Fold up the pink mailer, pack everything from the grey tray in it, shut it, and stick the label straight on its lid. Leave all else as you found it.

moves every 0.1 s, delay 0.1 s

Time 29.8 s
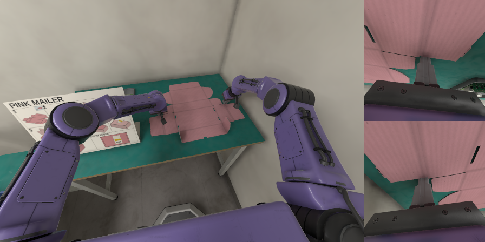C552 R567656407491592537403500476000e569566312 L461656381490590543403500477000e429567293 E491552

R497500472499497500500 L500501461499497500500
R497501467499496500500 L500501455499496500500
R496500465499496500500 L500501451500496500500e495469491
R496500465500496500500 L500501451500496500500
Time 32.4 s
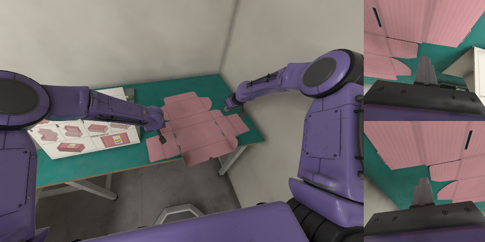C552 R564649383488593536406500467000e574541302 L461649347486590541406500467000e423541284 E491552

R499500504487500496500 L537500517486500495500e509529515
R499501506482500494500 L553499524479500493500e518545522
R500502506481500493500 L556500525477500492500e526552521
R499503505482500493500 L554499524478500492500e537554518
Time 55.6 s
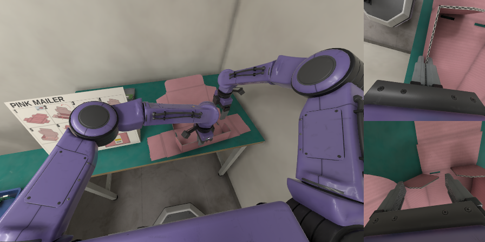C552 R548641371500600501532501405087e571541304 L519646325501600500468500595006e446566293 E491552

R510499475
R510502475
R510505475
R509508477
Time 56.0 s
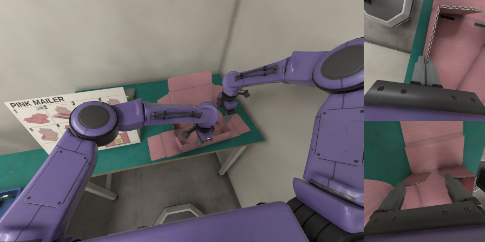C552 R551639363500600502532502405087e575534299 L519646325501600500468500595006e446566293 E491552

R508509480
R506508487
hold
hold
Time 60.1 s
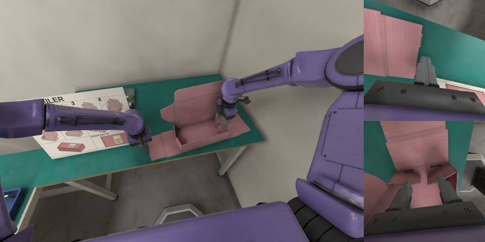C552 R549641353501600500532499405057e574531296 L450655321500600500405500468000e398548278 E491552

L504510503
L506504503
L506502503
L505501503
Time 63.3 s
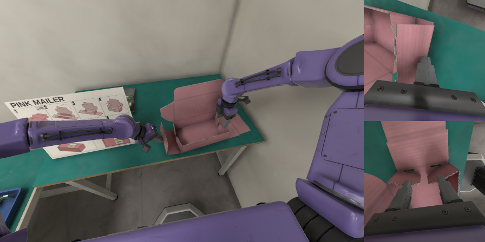C552 R549640353501600500532500405058e574531296 L472645329552582524422557474000e384560272 E491552

hold
hold
L501501503
L502500503501499501540
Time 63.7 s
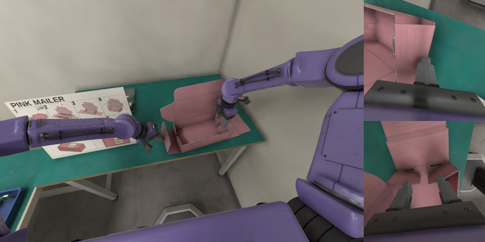C552 R549640353501600500532500405056e575531296 L473643329552582525422558474000e385559272 E491552

L506498507506495503540
L513494510511492504532
L522493513512491505500
L529493513511491504500
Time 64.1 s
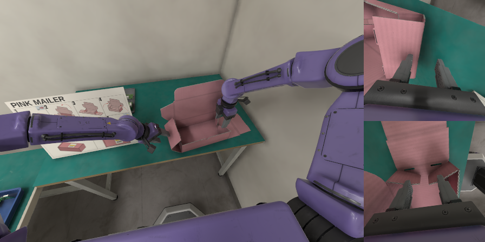C552 R549641353500600501532501405056e575531296 L476642331548580535422558474050e389554274 E491552

L533496514509493504500
L533499514508494504500
L532500514506496504500
L530500514503497506500
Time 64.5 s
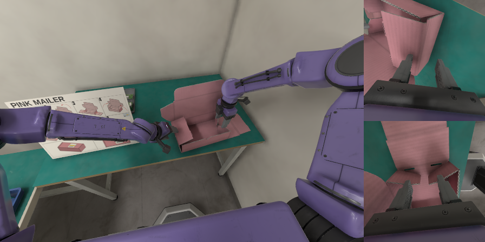C552 R548641353500600501532501405056e575531296 L486639335542578547422557474051e397552279 E491552

L524502512501497510500
L519503511500497516500
L512508508500497523500
L507510506500497528500
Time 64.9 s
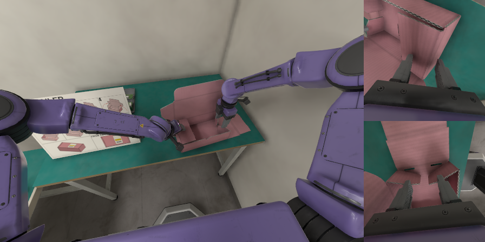C552 R548641353500600501532501405055e575531296 L493640338530581550417548472051e409551285 E491552

L503513504500497531500
L502516503500497531500
L500519502500497528500e556503504
L497522501499498523500
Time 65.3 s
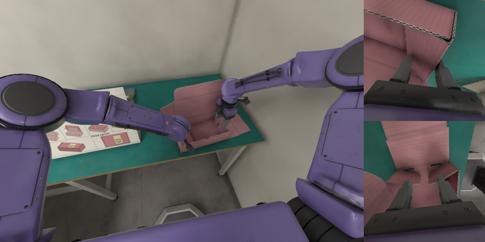C552 R548641353500600501532501405055e575531296 L494643339499586551406517469051e430545288 E491552

L492522500498499518500
L488520500497500515500
L489514500498500511500
hold
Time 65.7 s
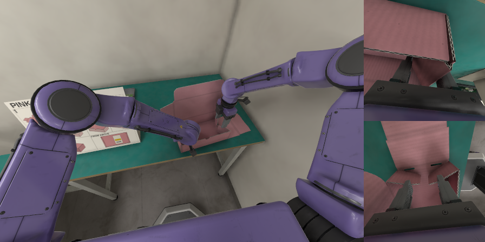C552 R548640353500600501532501405055e575531296 L492650338480585549405496468051e443548289 E491552

hold
hold
L496503501498500503462
L494504500498500505500
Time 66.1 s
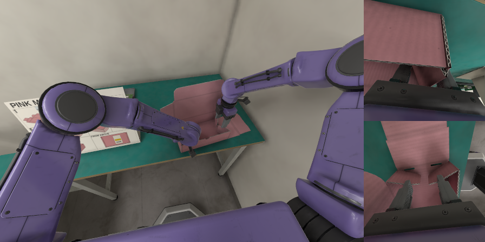C552 R548640353500600501532501405055e575531296 L491651338478584549405493468051e445549289 E491552

L493504500498500505500
L497503500
L498505501
L498507501499499503500
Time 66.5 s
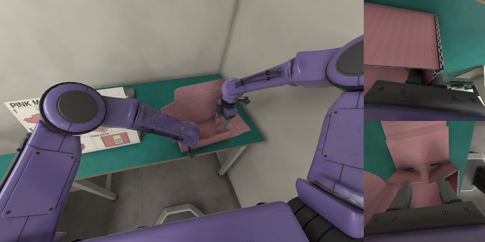C552 R548640353500600501532501405056e575531296 L489652337476584548405491469017e445549289 E491552

L498509501499499503495
L498511501498499504500
L499512501
hold
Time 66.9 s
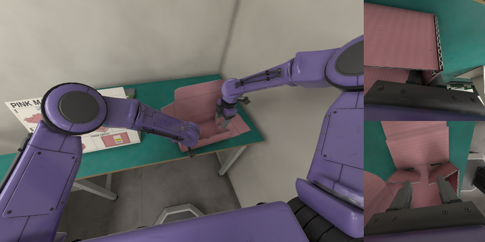C552 R548641354500600501532501405056e575531297 L489652338475584548405490469017e445549289 E491552

hold
hold
hold
L499509501
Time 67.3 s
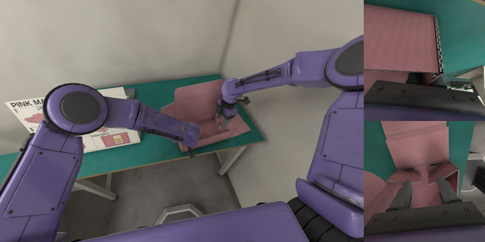C552 R548640354500600501532501405056e575531297 L489652338475584548405490469016e446550290 E491552

hold
hold
L498509501497499507513e504513504
L496508500496499511500e504519506
L495508500495499514500e506521506
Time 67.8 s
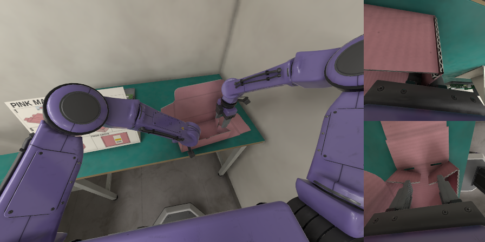C552 R548640354500600501532501405056e575531297 L489652338475584548406489469017e445550290 E491552

L496505501497499513500e508520505
L498506503499500510500e509515503
L499507504502500508500e507515503
L499508505504500506500e506512502
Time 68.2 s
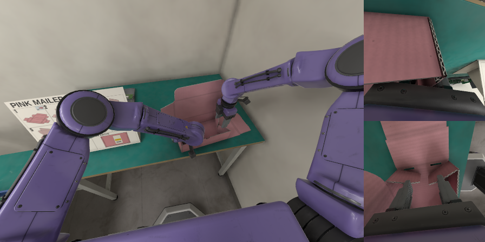C552 R548640353500600501532501405056e574531296 L488653337464583543408476470030e446556291 E491552

L499508505505500505500e506512502
L499508505505500504500e506509501
L498509504
hold
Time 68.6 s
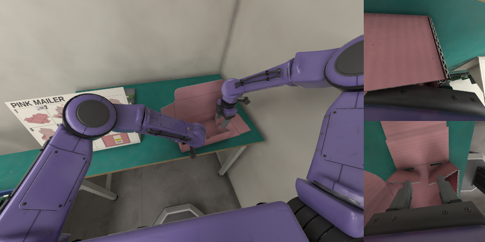C552 R548641354500600501532501405056e575531297 L488653338462580546408473471030e446559292 E491552

hold
L498505503
L498500503502499503500
L497499503501499505500
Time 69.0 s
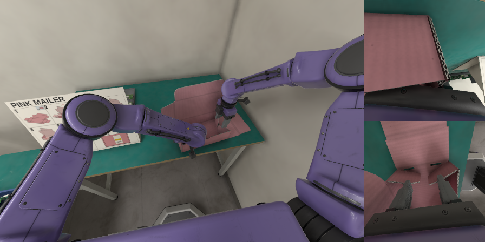C552 R548641354500600501532501405056e574531297 L488653338461580546408473471030e446559292 E491552

L496499502501499506500
L496500502501499506500e506504500
Le501505501
L497504502e497511503
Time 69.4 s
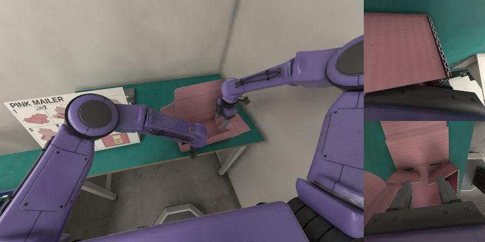C552 R548640353500600500532500405056e574531296 L488652337458578546410469470031e447558291 E491552

L497507502501500501500e496511503
L497509502e498511503
L497511502
L497511502
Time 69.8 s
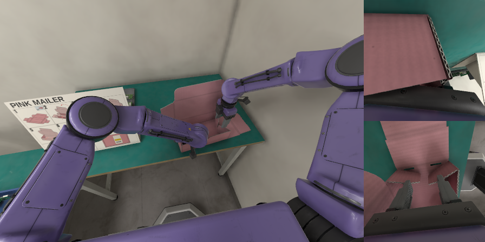C552 R548640353500600501532501405055e574531296 L488652338458578547410469470031e446561293 E491552

hold
hold
L497506503501500500500
L497503503502500498500
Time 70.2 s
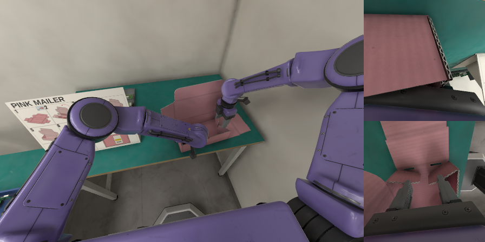C552 R548641354500600501532501405056e574531297 L488653338458578546410469470031e445562293 E491552

L497502502502500498500
L496501502502500498500
L496502502
L496503502
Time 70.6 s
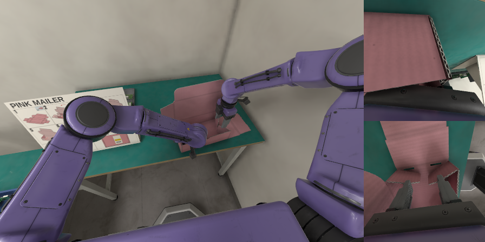C552 R548641353500600500532500405055e574531296 L488652337460579546409472469030e444561292 E491552

L496505502
L496507502
L496509502
L496511502
L496511502501501501500
hold
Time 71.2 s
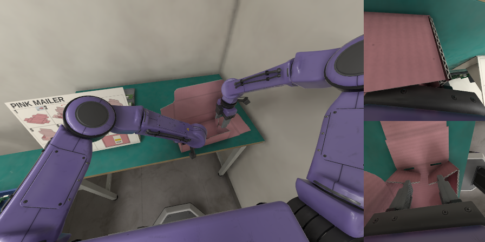C552 R548641353500600501532501405055e574531297 L488653338460579547409472469030e444561293 E491552

L496510503
hold
hold
L496504503501500502497
L497498503
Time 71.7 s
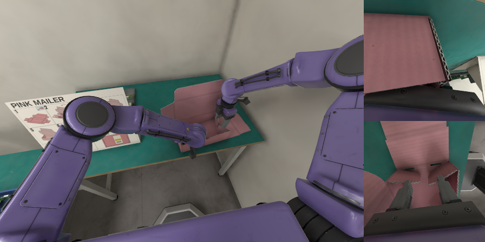C552 R548641354500600501532501405055e574531297 L488653338461580546409472470030e444561293 E491552

L496495502501500503497e501497499
L496493503
L496495502
hold
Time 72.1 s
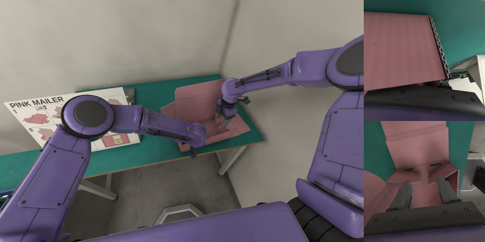C552 R548640353500600500532500405055e574531296 L488651337460579546409472470028e444560292 E491552

hold
hold
L497501503501500501503
L498503504502500501500
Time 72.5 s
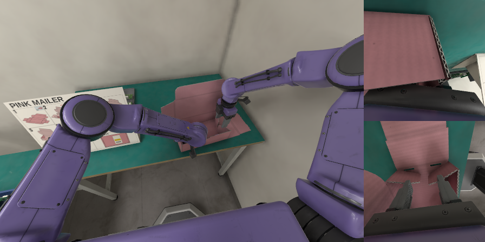C552 R548640353500600500532500405055e574531296 L488651337460579546409471470029e444560292 E491552

L500503505
L499504506
L499505505
L499507503500500500500
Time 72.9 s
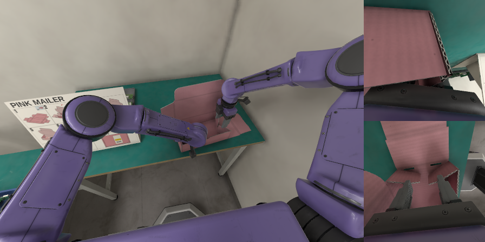C552 R548640353500600500532500405056e575531296 L488651339459578547409471469031e445560292 E491552

L499508502
L499510502
L499512502
L499513502
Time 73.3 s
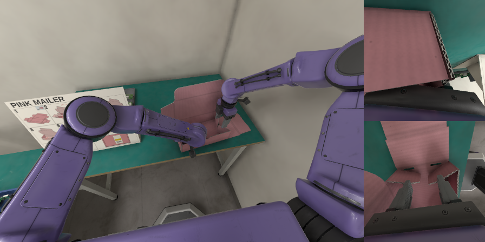C552 R548640353500600501532501405056e575531296 L488652339460579547409472469031e445561293 E491552

hold
hold
L499511503
hold
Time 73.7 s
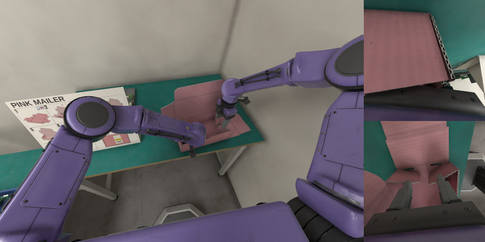C552 R548641354500600501532501405056e575531297 L488653339461580546409472470031e444561293 E491552

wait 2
L499511504503500502500
L499511504504500502500
L499512504
L499512504504500503500
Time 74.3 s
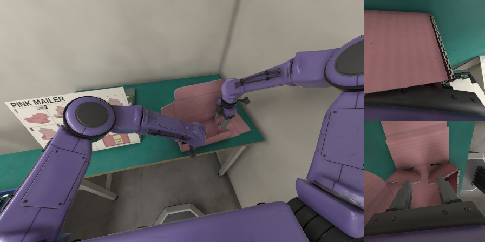C552 R548640354500600501532501405056e575531297 L488653339461580546408473471031e444562293 E491552

L499512504504500503500
hold
hold
hold
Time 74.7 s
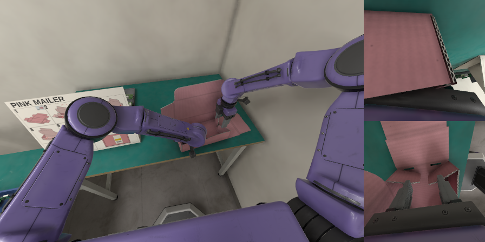C552 R548640354500600501532501405056e575531297 L488653339461579547409472470032e445562293 E491552

hold
hold
hold
hold
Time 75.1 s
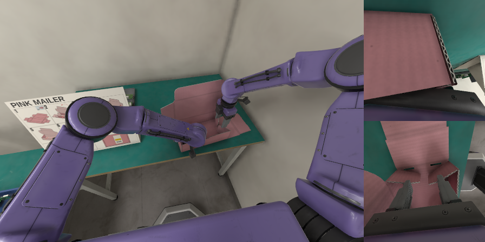C552 R548640354500600501532501405056e575531297 L488653339460579547409472470032e445562293 E491552

R503504502 L499508502502500499500
R505500503 L500504500501499497500e494501501
R506495503 L500501499500499495500
R508490503 L500498499500499494500
R512480499 L502498499502500491500
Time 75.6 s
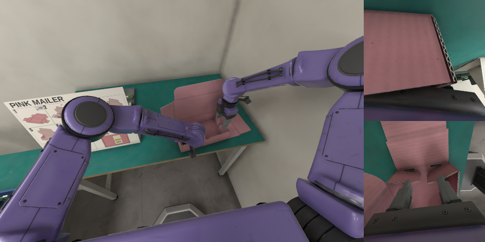C552 R549640353500600500532500405056e575530295 L488653338463581546408475469031e443561292 E491552

R519470495 L503499499504500486500
R526461489 L505501499505500483500
R528459486 L505501499505500482500e472499500
R521471488 L505501499503500487500
